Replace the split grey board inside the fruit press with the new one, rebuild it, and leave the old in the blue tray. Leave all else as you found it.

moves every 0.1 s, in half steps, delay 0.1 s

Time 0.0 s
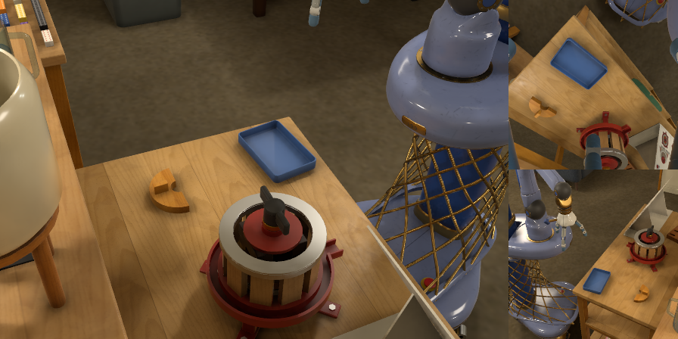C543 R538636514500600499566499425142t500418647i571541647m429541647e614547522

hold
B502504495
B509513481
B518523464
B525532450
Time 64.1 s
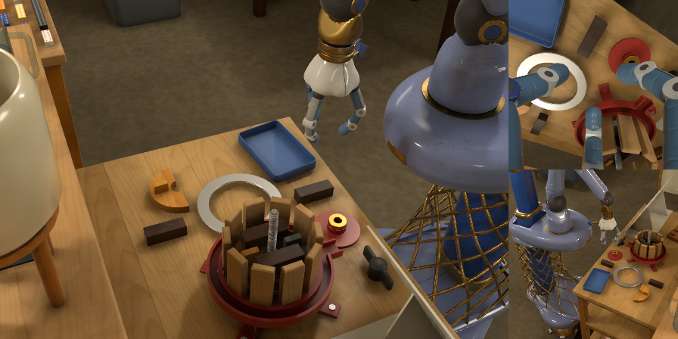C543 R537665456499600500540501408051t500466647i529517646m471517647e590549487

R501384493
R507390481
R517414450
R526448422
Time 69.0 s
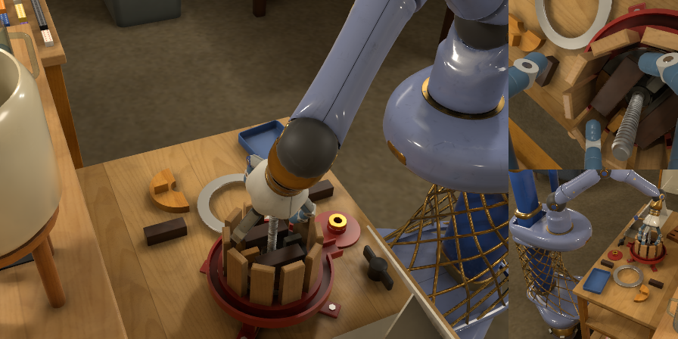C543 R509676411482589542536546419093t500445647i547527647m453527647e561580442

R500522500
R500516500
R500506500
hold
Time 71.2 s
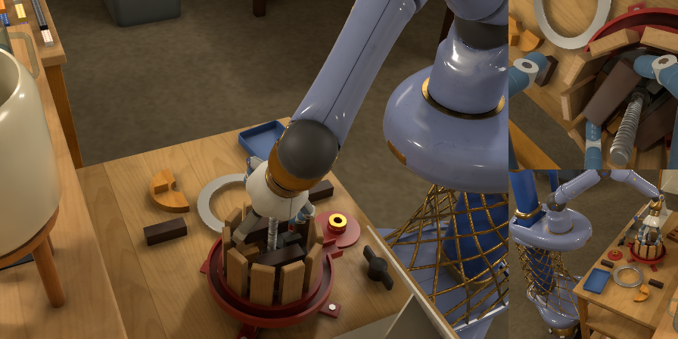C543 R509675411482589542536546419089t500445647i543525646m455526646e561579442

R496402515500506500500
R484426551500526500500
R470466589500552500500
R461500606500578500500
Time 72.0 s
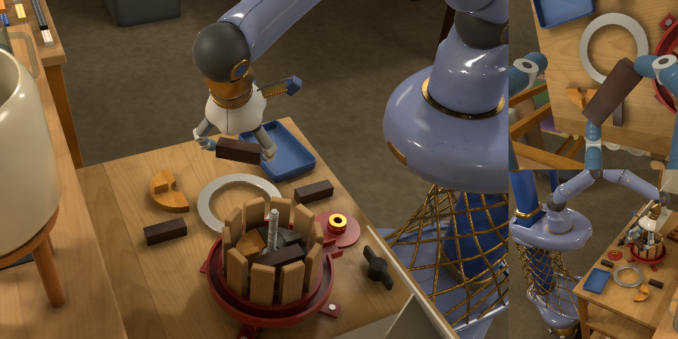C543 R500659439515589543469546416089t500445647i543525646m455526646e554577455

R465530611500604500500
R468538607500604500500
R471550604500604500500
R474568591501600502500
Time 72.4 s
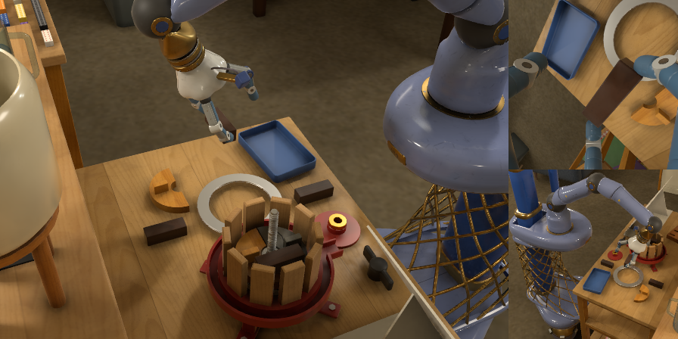C543 R493666462542589518418546465089t500445647i543525646m455526646e541585469

R480584575499592503500
R486598555499570503500
R492604535499544503500
R497590517501520502500
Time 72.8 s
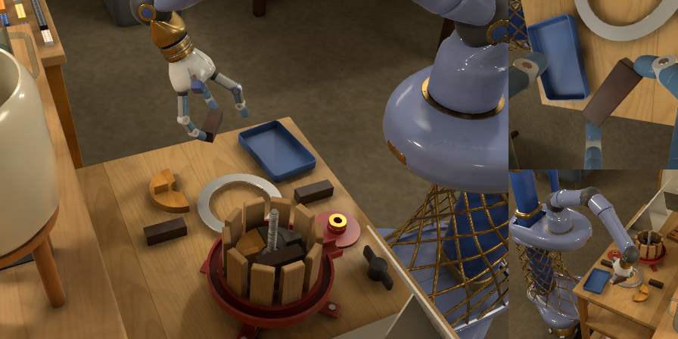C543 R488684478544589488415546525089t500445647i543525646m455526646e533594483

R500564504
R500532500
hold
hold
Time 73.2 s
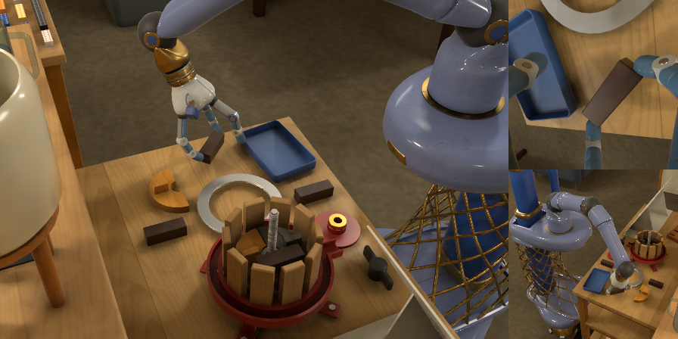C543 R487699481543589484417546533089t500445647i543525646m455526646e529601485

hold
hold
R500516500498500501500
R500530500
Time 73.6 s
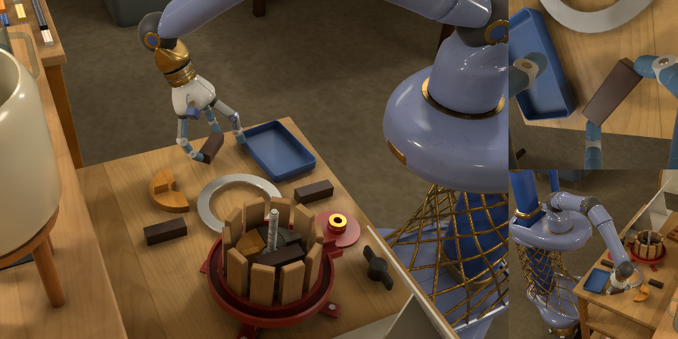C543 R487699481542589484417545532089t500445647i543525646m455526646e529601485

R500530500
R501522497
R502512499
R500504500
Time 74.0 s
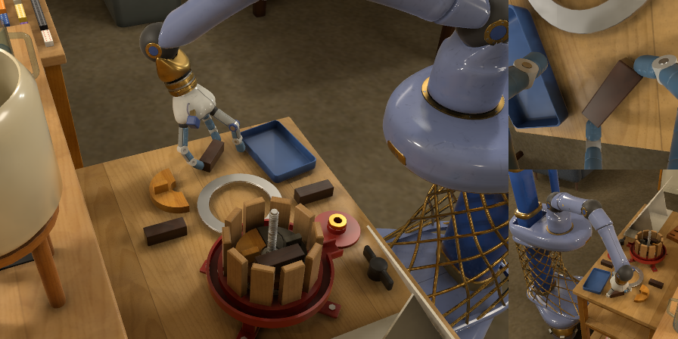C543 R487705481542589484417545532089t500445647i543525646m455526646e528605485

hold
hold
Ri510506500m492505500
Ri511506499m489506499
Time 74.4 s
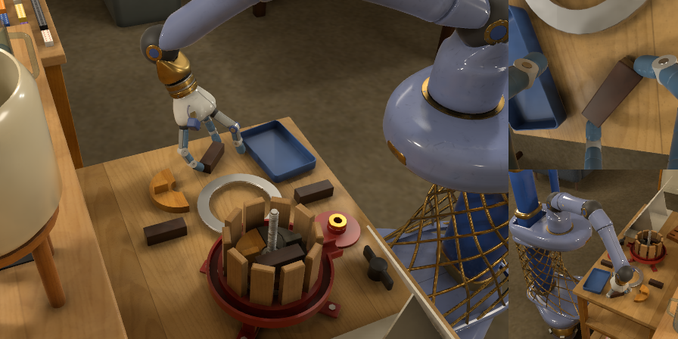C543 R487706481542589484417545532089t500445647i543525646m455526646e528605485

Ri511506499m489506499
Ri504502500m497501500
Ri499499501m503498501
Ri497498501m505497501
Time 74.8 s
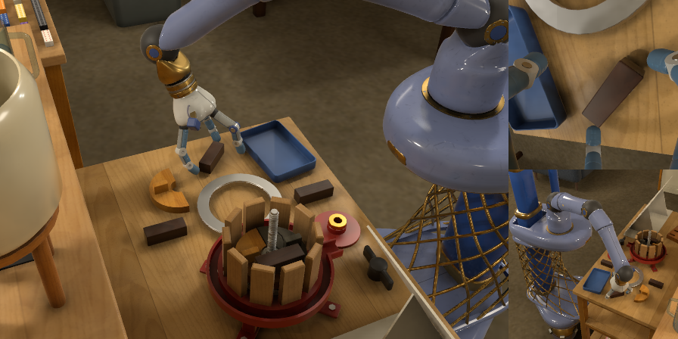C543 R487706481542589484417545532105t500445647i554531646m445532646e528605485

hold
Ri498499500
hold
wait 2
R500472500t500499500i497498500m502499500
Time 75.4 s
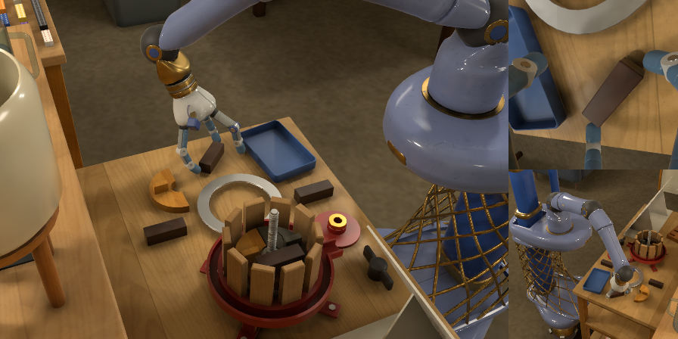C543 R487706481542589484417545532099t500445647i551529646m449529647e528605485

R501444497i496498500m503498500
R509422481500502500500t500506500i488493500m511493500
R513414457500506500500t500499500i498499500m501499500
R524426427499514498500t500507499i491495499m509495499
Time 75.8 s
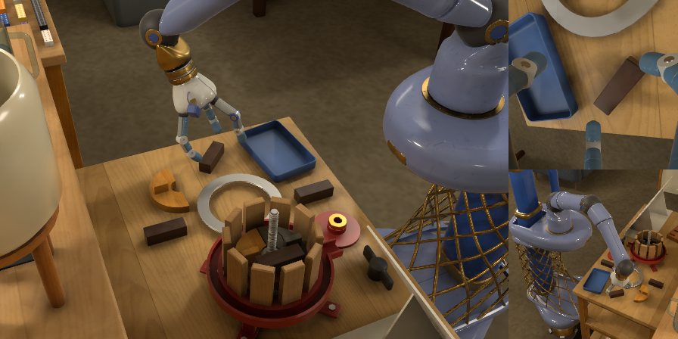C543 R488695479542589483417545533091t500446647i546527646m453527647e531597484

R533446404499520498500t500498500i505503500m497502500
R537456395499526498500t500498500
R537460395499530498500m495503500
R537458393500534500500
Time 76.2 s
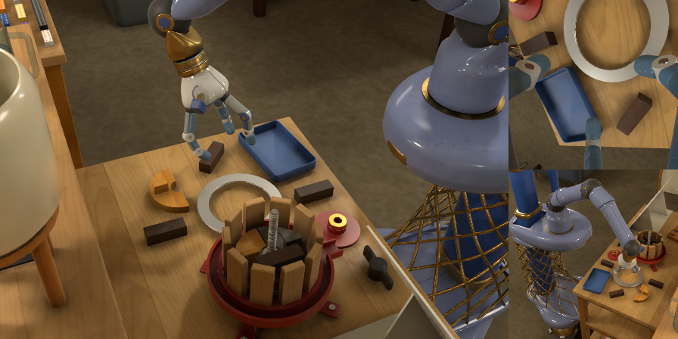C543 R494682459539589477422545544089t500447647i545526647m455526647e539584477

R537458393500534500500i501500500
R537458395497532499500
R536458396497532499500
R537456395500532500500
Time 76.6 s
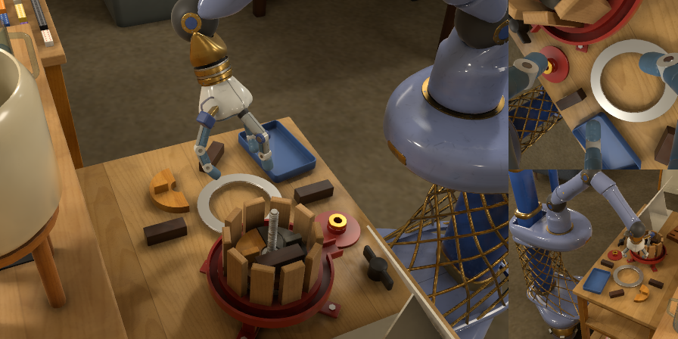C543 R503672435532589468436545562093t500445647i547527647m453527647e550574469

R537458395500530500500
R536458396498530501500
R535460394498530501500
R536474396498524501500
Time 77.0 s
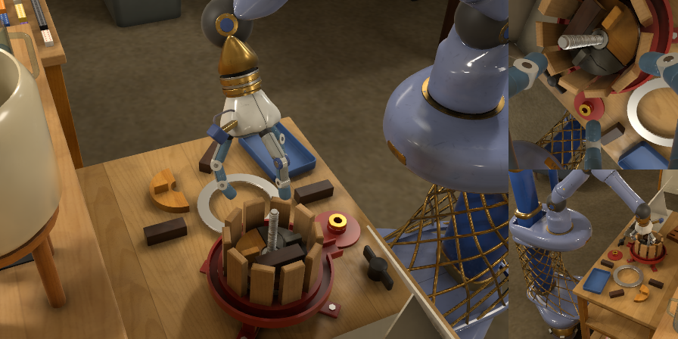C543 R511663411523589461453545576093t500445647i548527647m453527646e561567463

R533492404498516501500
R522520437500508500500
R510540473
R503530492
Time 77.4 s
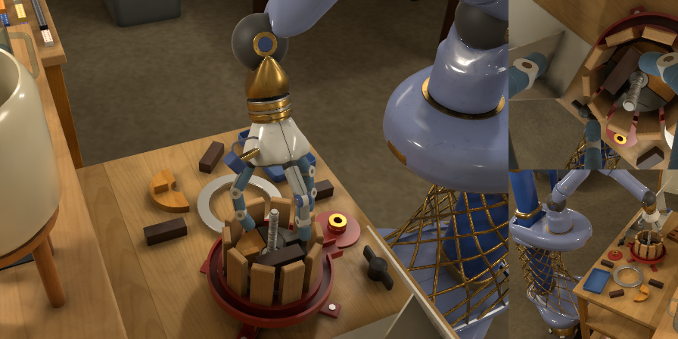C543 R518662392518589459464545582093t500445647i548527647m453527646e566566456

hold
R501500502498500501500
hold
hold
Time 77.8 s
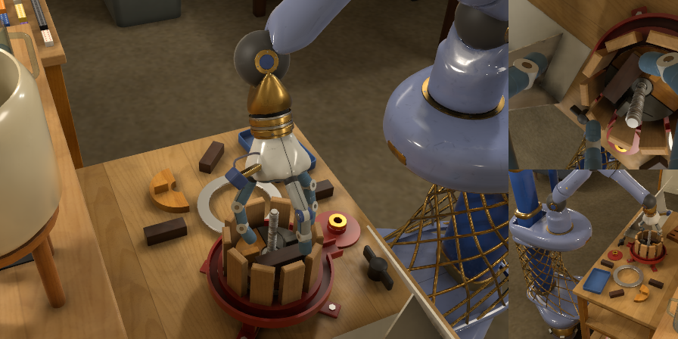C543 R518665391518589458464546581093t500445647i548527647m453527646e565568454

R500522500
R498546501
R498548501
R498538501
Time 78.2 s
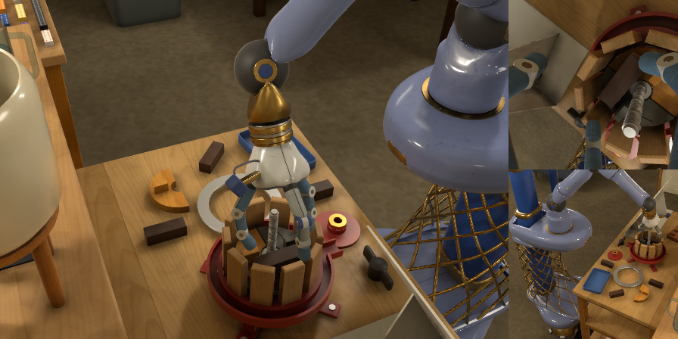C543 R518669391518589458464546581093t500445647i548527647m453527646e563570454

R501530502
R500526500502500499500
R500522500
R500520500e498510490
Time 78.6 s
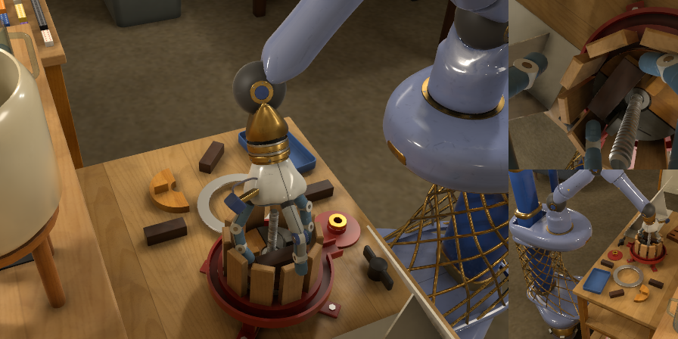C543 R517678391518589459464545582093t500445647i548527647m453527646e560573452

R501512502
hold
hold
hold
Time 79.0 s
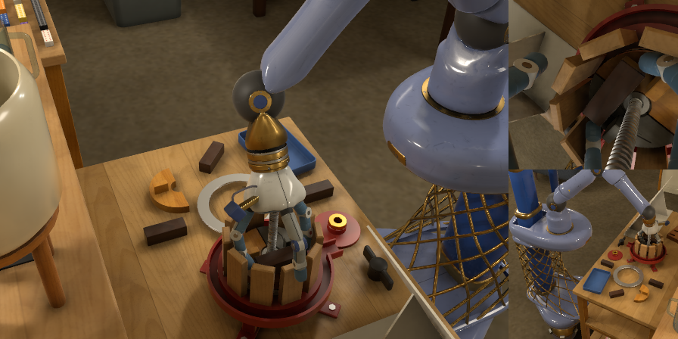C543 R518681391519589459464545582093t500445647i548527647m453527646e559574451

Ri496498500m503498500
hold
Rm503498500
hold
Ri497499500m503499500
Ri496499500m505498500
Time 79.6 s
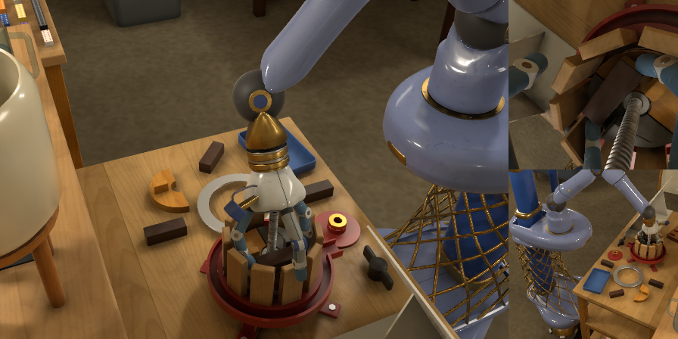C543 R518681391518589459464545582090t500445647i545526647m455526646e559574451

Ri495498500m506498500
Rm507498500
Ri494498500
Rm507499500
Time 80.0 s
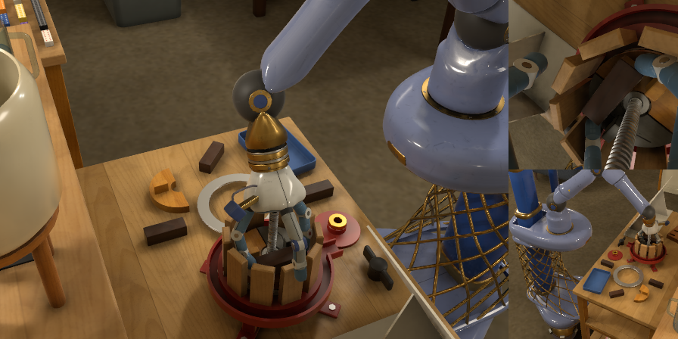C543 R518681391518589459464545582088t500445647i545525647m456525647e559574451

hold
hold
R500484500
R500468500
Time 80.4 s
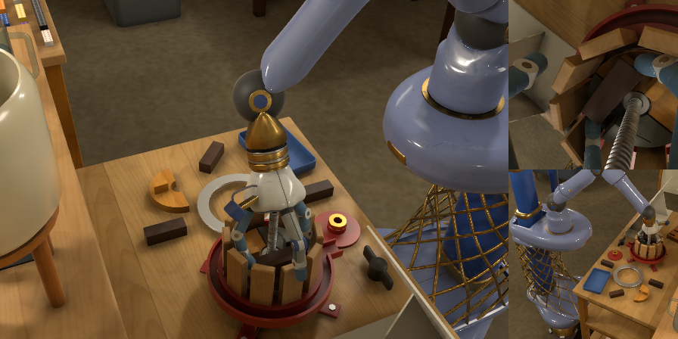C543 R518680391519589459464545582088t500445647i545525647m456525647e559574451

R500452500
R499438498
R499412498
R496394502
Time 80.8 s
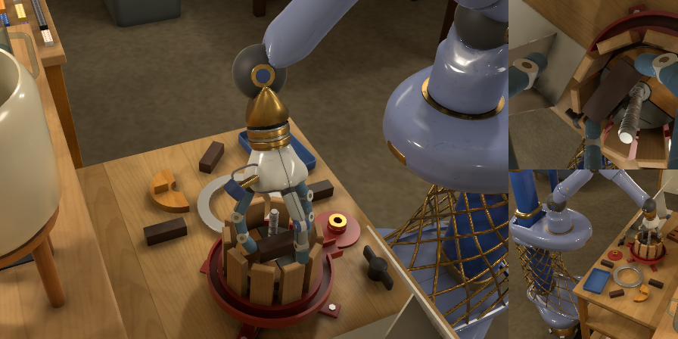C543 R517668391518589459464545582088t500445647i545525647m457525647e563570453

R479398512
R455420521
R427474533
R409526542
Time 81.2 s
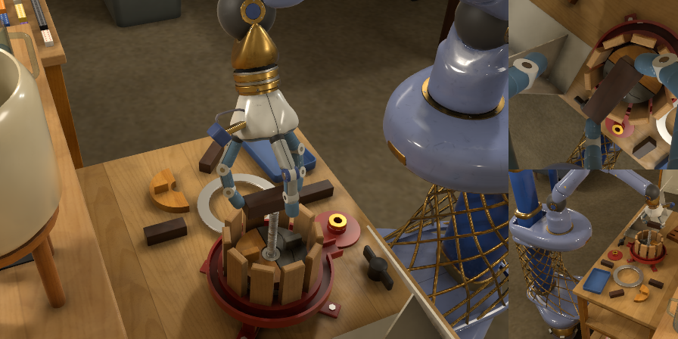C543 R510649394518589459464545582088t500445647i545525647m457525647e567565457

R402554545
R403560547498502501500
R411566545498502501500
R418578542
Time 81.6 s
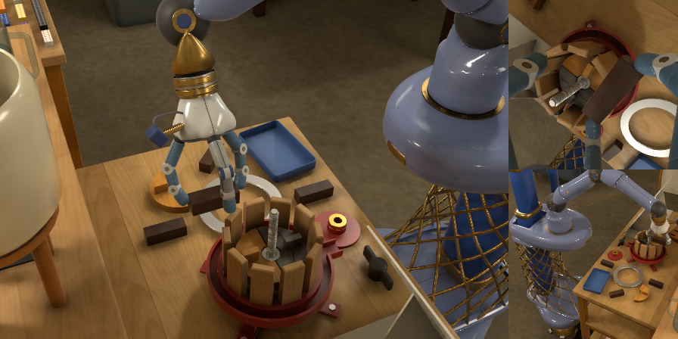C543 R489660404519589459464545582088t500445647i545525647m457525647e552577457

R430592534
R444602526
R460608518
R475610512
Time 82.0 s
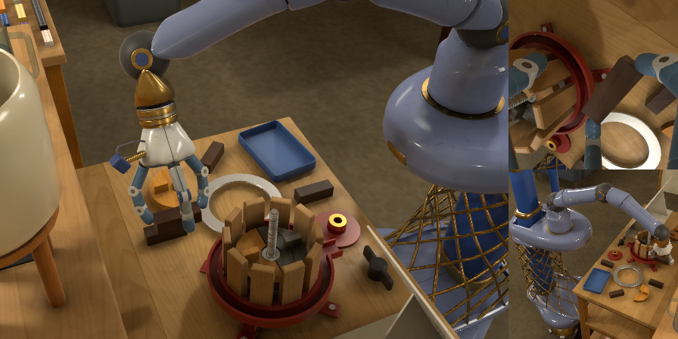C543 R476678410519589459464546582088t500445647i545525647m457525647e537597459

R487592506
R496566502
R500534500
R500510500
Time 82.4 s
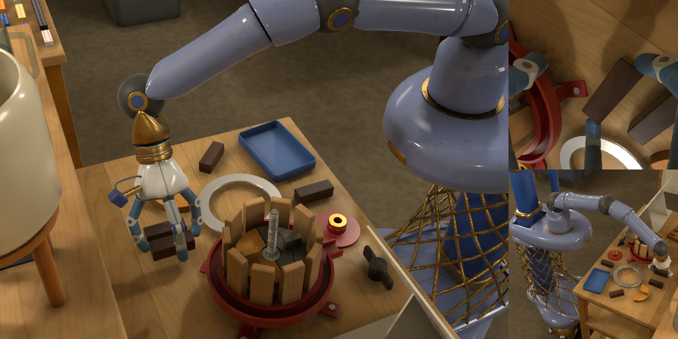C543 R472699412519589458465546582088t500445647i545525647m457525647e532610460

hold
hold
R502514499
R502528499
R500530500
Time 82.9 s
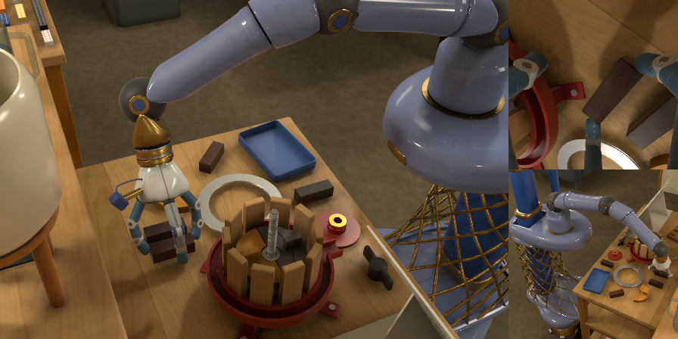C543 R472700412518589458465545582088t500445647i545525647m457525647e532612460

R500522500
R500510500
hold
hold
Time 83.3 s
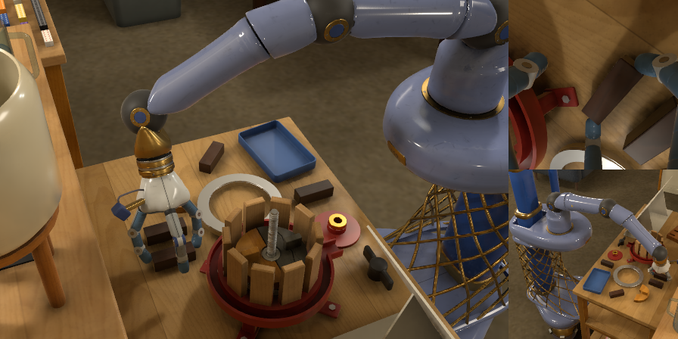C543 R472705412518589458465546582088t500445647i545525647m457525647e531615460

Ri506504500m492504500
Ri510506499m489506499
Ri511506499m489506499
Ri505503500m495503500
Ri499500500m501500500
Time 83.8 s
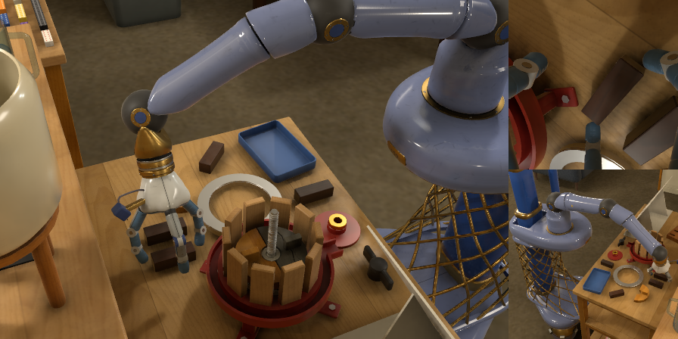C543 R472705412518589458465545582101t500445647i553529646m448530646e531615460

Ri496499500m503499500
hold
Rm502499500
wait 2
R500472500t500502500i494497500m505497500
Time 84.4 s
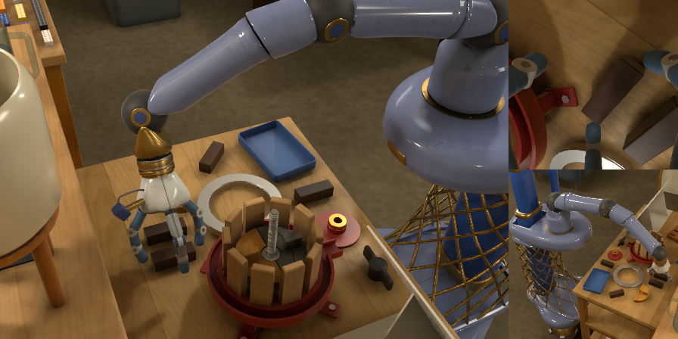C543 R472705412518589458465545582099t500445647i551529646m449529646e531615460

R500442500t500507500i490494500m510494500
R506412499501494502500t500508500i489494500m511494500
R514392498503484503500t500507500i489494500m511494500
R530384493511456506500t500507500i490494500m510494500
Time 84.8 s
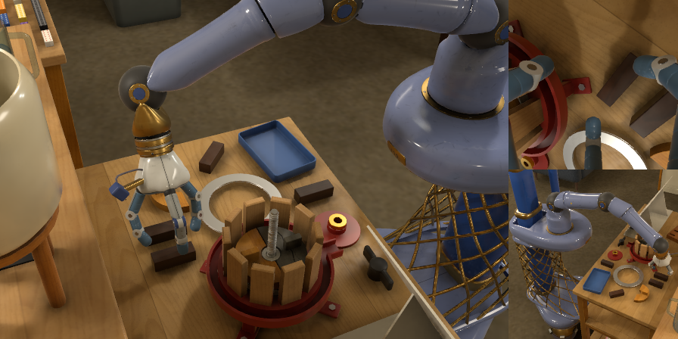C543 R473691412518589459461545581079t500452647i541524646m459524646e533607460

R550390488518428511500t500511500i490494500m510494500
R571402483521412517500t500512500i490494500m510494500
R590416481521402521500t500513500i490494500m510494500
R604430481516400526500t500513500i490494500m510494500
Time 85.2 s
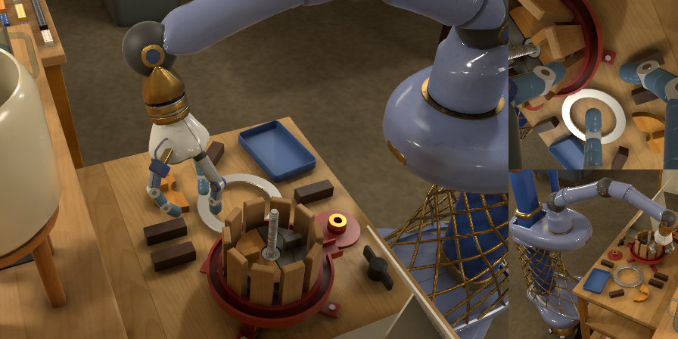C543 R486668410523596483419529552053t500465647i529517646m471517647e542593454

R610440480510400526500t500504500i498499500m502499500
R614448480505404526500t500506498i493496498m508496498e613398501
R614460480501410526500t500503500i498499500m502499500
R594504485499434518500t500505500i497498500m504498500
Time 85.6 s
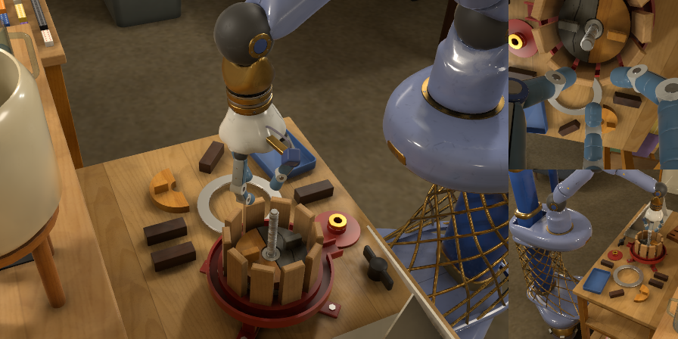C543 R510656406506600500402506483034t500474646i522513646m479513646e564570451

R567552491500464509500t500500501i500500501m500499500
R534568493501484502500t500507497i491495496m510494496
R514556498t500501500i499499500m501499500
R503532501t500504499i497498499m503498499
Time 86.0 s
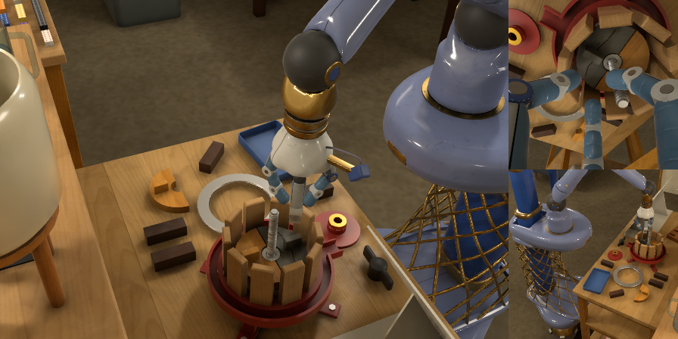C543 R522666404500600500409500460023t500480645i517510645m484509645e574563452

Rt500508497i492495496m508496496
Rt500498501i502501502m497502502
hold
Rt500488502i506504503m493504503
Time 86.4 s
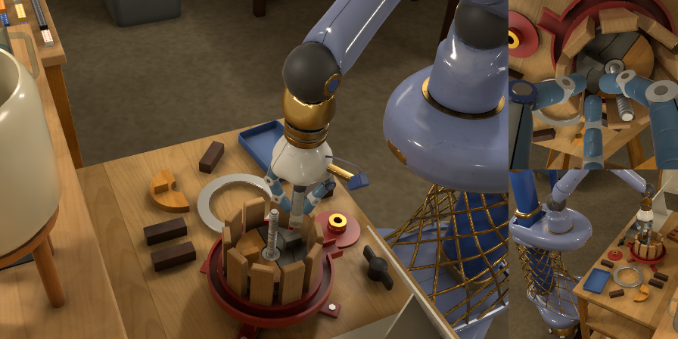C543 R522669404500600500409500460019t500482645i515509645m486508645e573564451

Rt500488502
R500500500t500486502
Rt500485502
Rt500487501
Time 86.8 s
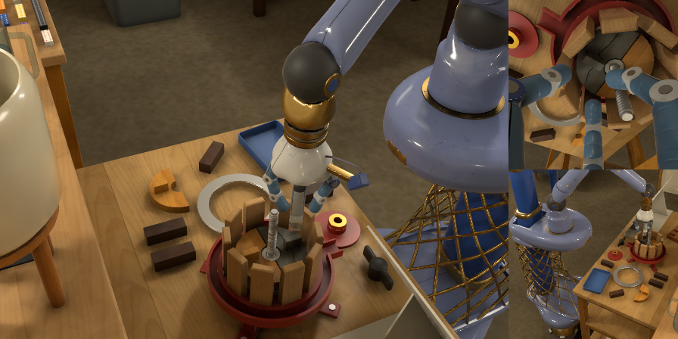C543 R522669404500600500408500460035t500468648i519511646m481511646e573564451

Rt500488500
Rt500489499
Rt500489498
Rt500490498
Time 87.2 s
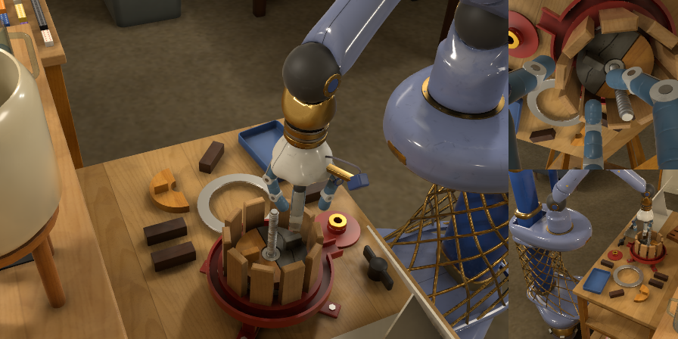C543 R522669404500600500408500460047t500450648i519511646m481511646e573564451

hold
hold
hold
R498522501498502501500
